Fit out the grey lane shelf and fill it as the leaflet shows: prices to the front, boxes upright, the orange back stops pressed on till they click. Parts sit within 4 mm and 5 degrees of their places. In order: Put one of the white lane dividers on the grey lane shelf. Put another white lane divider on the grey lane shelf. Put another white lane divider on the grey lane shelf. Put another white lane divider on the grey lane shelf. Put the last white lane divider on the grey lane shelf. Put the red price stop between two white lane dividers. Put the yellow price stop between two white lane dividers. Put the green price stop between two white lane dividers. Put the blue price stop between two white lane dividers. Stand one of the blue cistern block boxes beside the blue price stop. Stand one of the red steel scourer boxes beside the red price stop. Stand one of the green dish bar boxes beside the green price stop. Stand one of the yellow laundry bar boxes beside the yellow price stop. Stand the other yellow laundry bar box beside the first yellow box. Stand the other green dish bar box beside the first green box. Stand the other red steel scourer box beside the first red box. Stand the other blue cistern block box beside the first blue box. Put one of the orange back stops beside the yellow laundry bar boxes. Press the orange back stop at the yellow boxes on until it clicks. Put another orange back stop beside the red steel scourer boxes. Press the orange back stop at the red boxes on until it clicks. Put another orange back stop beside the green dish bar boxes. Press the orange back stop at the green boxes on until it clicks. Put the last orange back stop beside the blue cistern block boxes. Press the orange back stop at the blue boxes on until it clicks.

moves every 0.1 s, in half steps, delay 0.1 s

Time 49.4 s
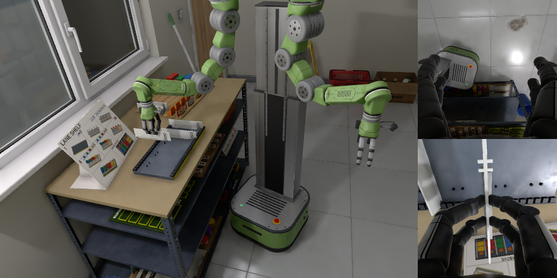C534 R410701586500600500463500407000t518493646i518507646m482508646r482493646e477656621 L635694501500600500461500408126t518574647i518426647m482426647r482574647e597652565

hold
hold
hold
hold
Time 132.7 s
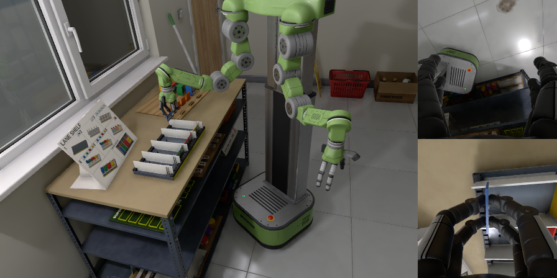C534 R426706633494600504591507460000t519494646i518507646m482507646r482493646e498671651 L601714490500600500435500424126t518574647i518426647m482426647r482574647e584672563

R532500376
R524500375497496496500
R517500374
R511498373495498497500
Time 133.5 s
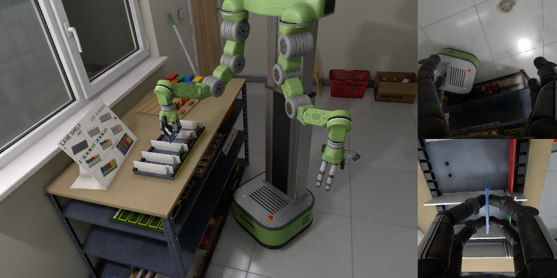C534 R433706579498600503593503462000t519494646i518507646m482507646r482493646e490667628 L601714490500600500435500424126t518574647i518426647m482426647r482574647e584672563

R495498373496498499500
R495500384496498499500
R495502398494498499500
R495508426
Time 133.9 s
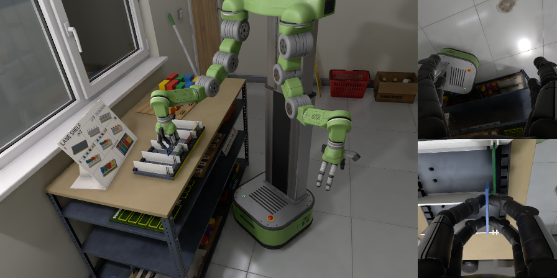C534 R432707553500600502593501464000t519494646i518507646m482507646r482493646e483658611 L601714490500600500435500424126t518574647i518426647m482426647r482574647e584672563

R497510454
R497508480496500501500
hold
Rt499516492i501477488m501477488r501521489
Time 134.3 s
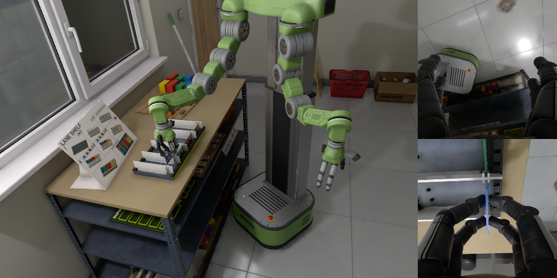C534 R432708544500600501594500465000t519494646i518507646m482507646r482493646e480650604 L601714490500600500435500424126t518574647i518426647m482426647r482574647e584672563

hold
hold
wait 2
R501498506
hold
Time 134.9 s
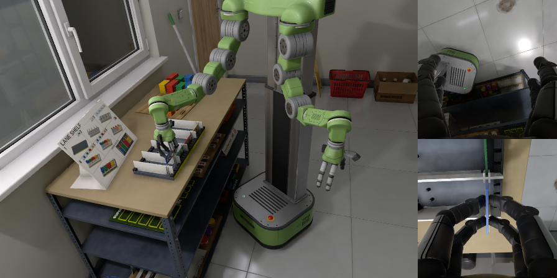C534 R431708544500600500594500465000t518494646i518507646m482507646r482493646e480651604 L601714490500600500435500424126t518574647i518426647m482426647r482574647e584672563

hold
hold
R500498502
R500500502502498502500
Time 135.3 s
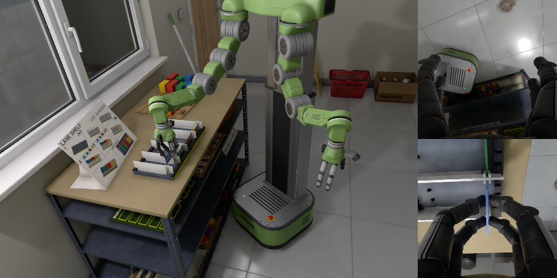C534 R431708544500600500594500465000t518494646i518507646m482507646r482493646e480651604 L601714490500600500435500424126t518574647i518426647m482426647r482574647e584672563

R502502502505496503500
R503504504
R503506504501498504500
R501510504500500502500
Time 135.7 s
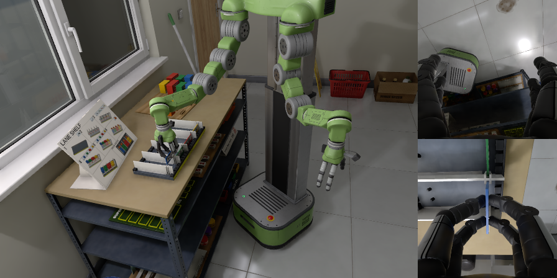C534 R431709544498600502594502466000t518494646i518507646m482507646r482493646e481651603 L601714490500600500435500424126t518574647i518426647m482426647r482574647e584672563

R501512504
R501510504
R500510502
R500508502
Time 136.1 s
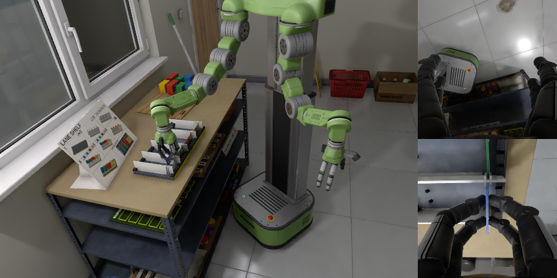C534 R431712544498600502594503466000t518494646i518507646m482507646r482493646e481651603 L601714490500600500435500424126t518574647i518426647m482426647r482574647e584672563

R500508502
R501510504
R501510504
R501512504
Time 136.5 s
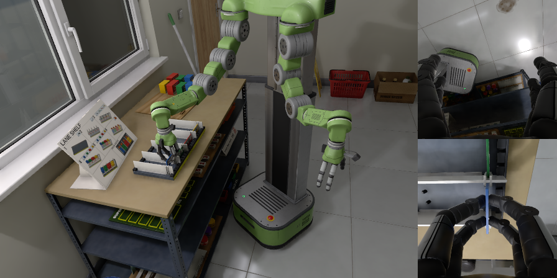C534 R431714544498600502594503466000t518494646i518507646m482507646r482493646e481651603 L601714490500600500435500424126t518574647i518426647m482426647r482574647e584672563

R501510504
R501510504
R501510504
R500510502
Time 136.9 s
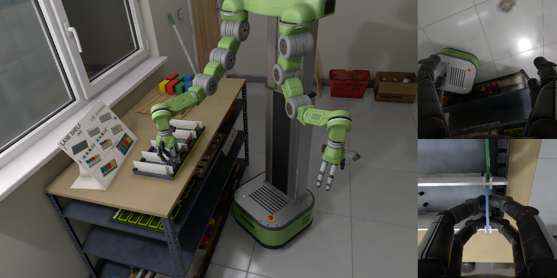C534 R431717544498600502594503466000t518494646i518507646m482507646r482493646e481652603 L601714490500600500435500424126t518574647i518426647m482426647r482574647e584672563

R500510502
R501510504
R501510504
R501510504
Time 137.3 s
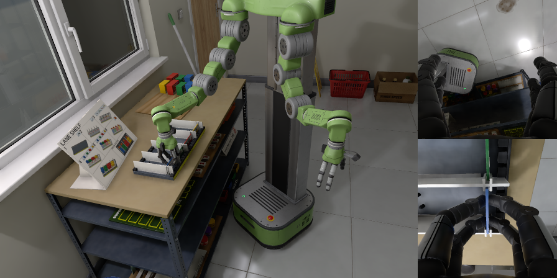C534 R431719544498600502594503466000t518494646i518507646m482507646r482493646e481652603 L601714490500600500435500424126t518574647i518426647m482426647r482574647e584672563

R501510504
R500510502
R500510502
R500510502
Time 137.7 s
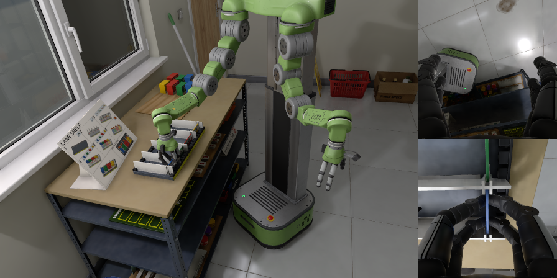C534 R431722544498600502594503466000t518494646i518507646m482507646r482493646e481652603 L601714490500600500435500424126t518574647i518426647m482426647r482574647e584672563

R503510504
R501508504
hold
R501498504
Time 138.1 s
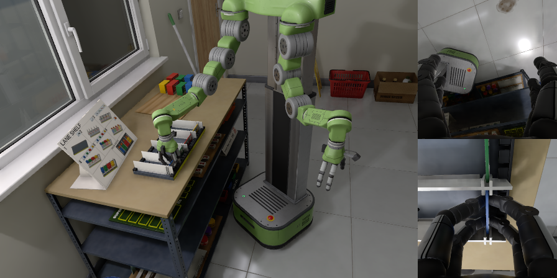C534 R431723544498600502594503466000t518494646i518507646m482507646r482493646e481651603 L601714490500600500435500424126t518574647i518426647m482426647r482574647e584672563

hold
hold
hold
hold
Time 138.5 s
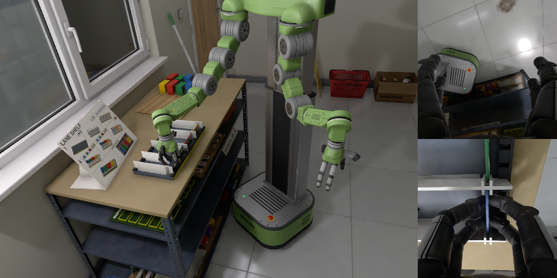C534 R431723544498600502594503466000t518494646i518507646m482507646r482493646e481651603 L601714490500600500435500424126t518574647i518426647m482426647r482574647e584672563

hold
Rt500512494i501482491m501482491r501516492
R501498504t500504499i500494498m500494498r500506498
Rt500499500i500501500m500501500r500499500
Rt500499500i500501500m500501500r500499500
R503498504t500498499i500501499m500501499r500498499
Rt500498499i500502499m500502499r500498499
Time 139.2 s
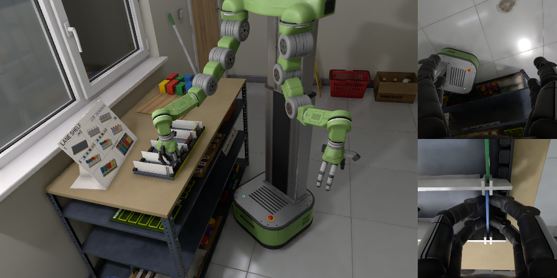C534 R431723544498600502594503466002t518492647i518510647m482509647r482491646e481651603 L601714490500600500435500424126t518574647i518426647m482426647r482574647e584672563

Rt500494500i500505500m500505500r500494500
Ri500505500m500505500
Rr500496501
hold
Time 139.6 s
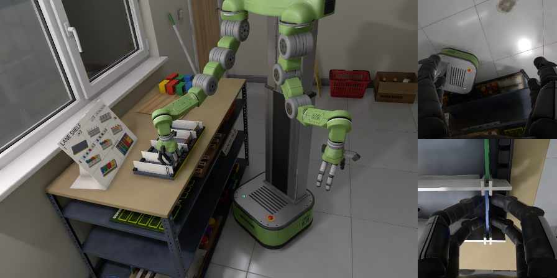C534 R431723544498600502594503466012t518486647i518514647m482513646r482486646e481652603 L601714490500600500435500424126t518574647i518426647m482426647r482574647e584672563

hold
R503498504
hold
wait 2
R501476504
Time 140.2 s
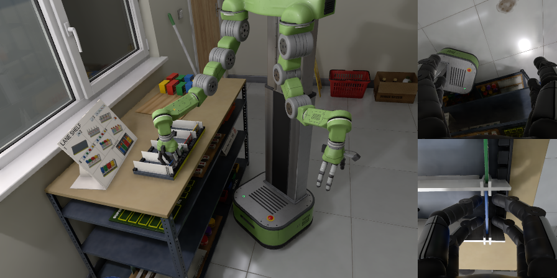C534 R432723544498600502594503466013t518485647i518515646m482514646r482485646e481652603 L601714490500600500435500424126t518574647i518426647m482426647r482574647e584672563

R501454508t500497500i500503500m500503500r500497500
R500432528500504500500t500492500i500508500m500509500r500492500
R500426557500510500500t500486500i500514500m500514500r500486500
R498440593500518500500t500483500i500517500m500517500r500483500
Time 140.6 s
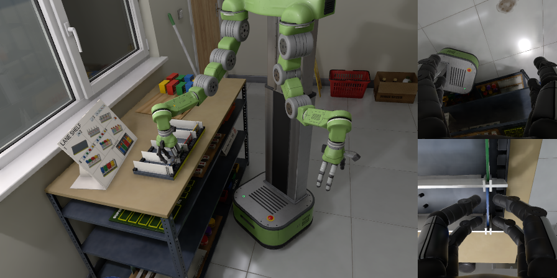C534 R432715546498600502594503465019t518482647i518517646m482517646r482483646e482654605 L601714490500600500435500424126t518574647i518426647m482426647r482574647e584672563

R498464620500524500500t500482500i500519500m500519500r500481500
R498484636500528498500t500485500i500516500m500516500r500484500
R498492636502528498500
R498498636502528498500
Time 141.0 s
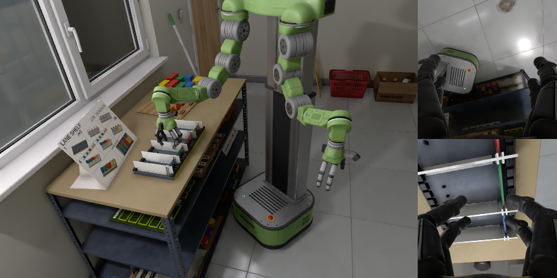C534 R431706568497600501587503451060t518462647i518537647m482537647r482463647e486664620 L601714490500600500435500424126t518574647i518426647m482426647r482574647e584672563

R496500636502528498500
R498500638502528498500
R500498637502528500500
R500498637502528500500
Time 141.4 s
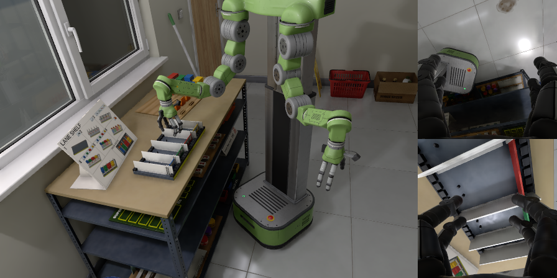C534 R430705596498600500576502435069t518457647i518542647m482542646r482458646e491670636 L601714490500600500435500424126t518574647i518426647m482426647r482574647e584672563

R500500637502528498500
R500500637502528498500
R500498637502528500500
R502498637502528500500
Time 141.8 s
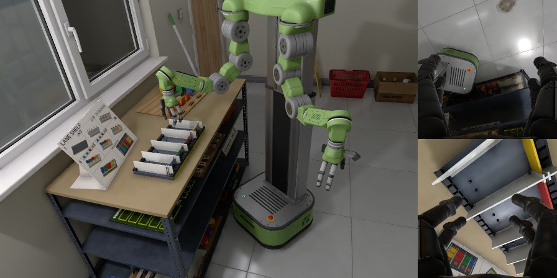C534 R430705623498600500561501421069t518457647i518542647m482542646r482458646e498671648 L601714490500600500435500424126t518574647i518426647m482426647r482574647e584672563

R504498637502528500500
R506500637502528498500
R506500637502528498500
R506500637502528500500
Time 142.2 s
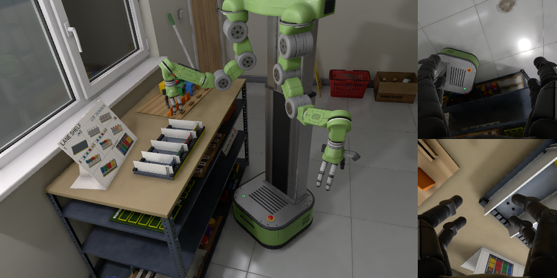C534 R430704651498600500545501410069t518457647i518542647m482542646r482458646e502671657 L601714490500600500435500424126t518574647i518426647m482426647r482574647e584672563

R507496639502528500500
R509498638502528500500
R511498638502528500500
R513498638502528500500
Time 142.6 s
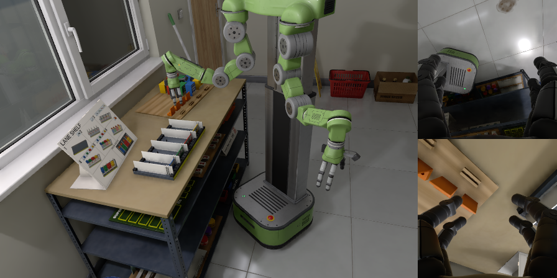C534 R431704679499600500526500403069t518457647i518542647m482542646r482458646e502670663 L601714490500600500435500424126t518574647i518426647m482426647r482574647e584672563

R514496635502528500500
R517496637502528500500
R517498637502528500500
R518498635502528500500
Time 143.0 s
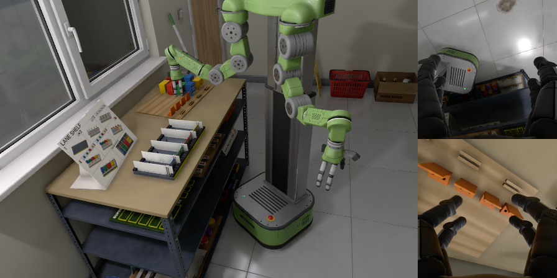C534 R434704706499600500506500400069t518457647i518542647m482542646r482458646e497669673 L601714491500600500435500424126t518574647i518426647m482426647r482574647e584672563

R521498636502528500500
R520496634502528500500
R520496634502528500500
R522496634502528500500
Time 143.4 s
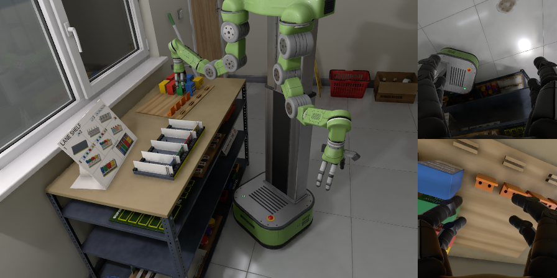C534 R437703734499600500486499401069t518457647i518542647m482542646r482458646e492666687 L601714491500600500435500424126t518574647i518426647m482426647r482574647e584672563

R522496634502528500500
R522496636502528502500
R522496632502528502500
R521502624502526502500
